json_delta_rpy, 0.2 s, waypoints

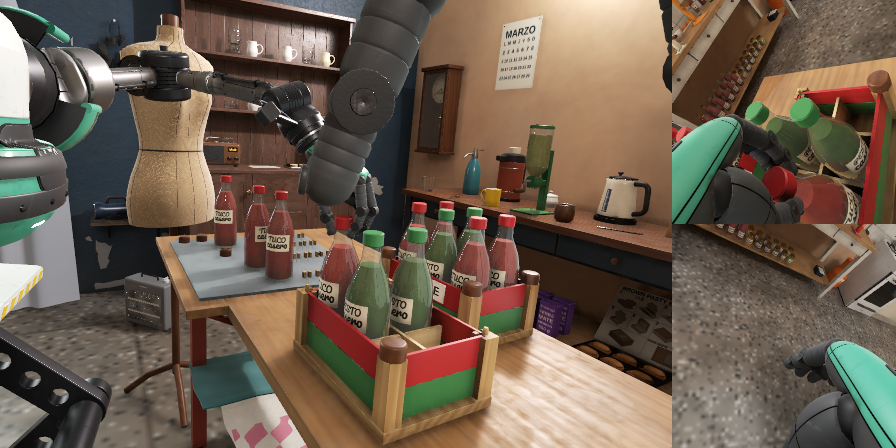R 355 -423 359, -1 1 -100, 94 -35 -1, 96, tips 15 -12 123, 21 106 124, 4 106 125, -13 107 122, -28 104 102. L 487 108 221, 3 -2 -100, -80 60 -4, 20, tips 15 -30 124, 23 -64 125, 6 -66 125, -10 -43 56, -22 -42 51. Base. Camera 262 -520 368, 31 93 -21, 95 -31 6

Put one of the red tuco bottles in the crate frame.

{"right": {"position": {"x": -0.5, "y": -0.9, "z": 1.2}, "rotation": {"roll": 0.0, "pitch": -0.6, "yaw": 0.0}, "thumb": {"thumb_x": 0.0, "thumb_y": 0.1, "thumb_z": 0.0}, "index": {"index_x": 0.0, "index_y": -0.1, "index_z": 0.0}, "middle": {"middle_x": 0.0, "middle_y": -0.1, "middle_z": 0.0}, "ring": {"ring_x": 0.0, "ring_y": -0.1, "ring_z": 0.0}}, "left": {"position": {"x": -1.1, "y": 0.4, "z": -9.7}, "rotation": {"roll": 0.1, "pitch": -0.1, "yaw": 0.5}, "grip": 0.05, "thumb": {"thumb_x": 1.1, "thumb_y": -8.6, "thumb_z": -3.0}, "index": {"index_x": -0.5, "index_y": 4.5, "index_z": -1.5}, "middle": {"middle_x": 0.0, "middle_y": 5.5, "middle_z": -2.0}, "ring": {"ring_x": -0.1, "ring_y": 0.4, "ring_z": 0.0}, "little": {"little_x": 0.7, "little_y": 0.9, "little_z": 0.7}}}
